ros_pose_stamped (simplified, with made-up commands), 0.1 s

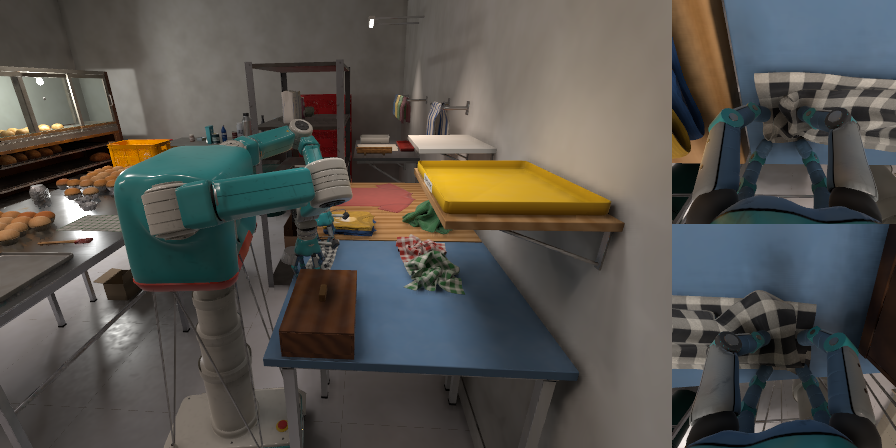R 297 31 14, 0 0 -100, -86 -51 0, 44, tips 0 -29 123, 28 0 123, 0 28 123, -28 0 123. L 350 261 15, -1 0 -100, 60 -80 -1, 44, tips 0 29 124, 28 0 123, 0 -29 123, -29 0 123. Base. Camera 327 -928 567, 6 92 -38, 100 -7 -2
right_pose: {position: {x: 0.2965, y: 0.0315, z: 0.0143}, orientation: {x: 0.869, y: -0.494, z: 0.000, w: 0.001}}
right_gripper: {position: 0.0437}
right_thumb: {thumb_x: 0.0000, thumb_y: -0.0287, thumb_z: 0.1232}
right_index: {index_x: 0.0281, index_y: 0.0000, index_z: 0.1231}
right_middle: {middle_x: 0.0000, middle_y: 0.0284, middle_z: 0.1231}
right_ring: {ring_x: -0.0282, ring_y: 0.0000, ring_z: 0.1229}
left_pose: {position: {x: 0.3500, y: 0.2613, z: 0.0148}, orientation: {x: -0.948, y: -0.318, z: 0.003, w: 0.003}}
left_gripper: {position: 0.0441}
left_thumb: {thumb_x: 0.0000, thumb_y: 0.0286, thumb_z: 0.1239}
left_index: {index_x: 0.0282, index_y: 0.0000, index_z: 0.1226}
left_middle: {middle_x: 0.0000, middle_y: -0.0289, middle_z: 0.1233}
left_ring: {ring_x: -0.0290, ring_y: 0.0000, ring_z: 0.1231}
base: {forward: 0.0000, left: 0.0000, turn_left: 0.000}

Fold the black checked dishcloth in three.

right_pose: {position: {x: 0.2870, y: 0.0330, z: 0.0130}, orientation: {x: 0.872, y: -0.490, z: -0.001, w: 0.002}}
right_gripper: {position: 0.0438}
right_thumb: {thumb_x: 0.0000, thumb_y: -0.0285, thumb_z: 0.1236}
right_index: {index_x: 0.0277, index_y: 0.0000, index_z: 0.1233}
right_middle: {middle_x: 0.0000, middle_y: 0.0286, middle_z: 0.1229}
right_ring: {ring_x: -0.0286, ring_y: 0.0000, ring_z: 0.1228}
left_pose: {position: {x: 0.3362, y: 0.2631, z: 0.0135}, orientation: {x: -0.948, y: -0.318, z: 0.005, w: 0.005}}
left_gripper: {position: 0.0435}
left_thumb: {thumb_x: 0.0000, thumb_y: 0.0283, thumb_z: 0.1241}
left_index: {index_x: 0.0282, index_y: 0.0000, index_z: 0.1225}
left_middle: {middle_x: 0.0000, middle_y: -0.0294, middle_z: 0.1234}
left_ring: {ring_x: -0.0299, ring_y: 0.0000, ring_z: 0.1231}
